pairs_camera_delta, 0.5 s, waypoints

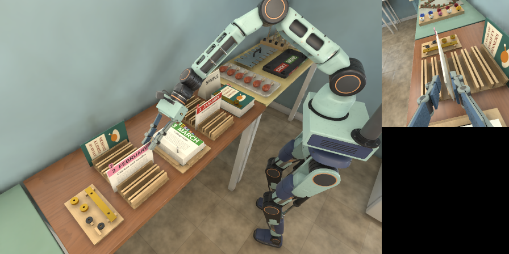R -152 57 829, -55 84 0, -74 -48 47, 24. Base. Camera 744, 2 -72 -69

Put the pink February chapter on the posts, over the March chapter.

position x=+0 y=+0 z=-1 grip=-24 | base forward=+0 left=+0 turn_left=+0.0
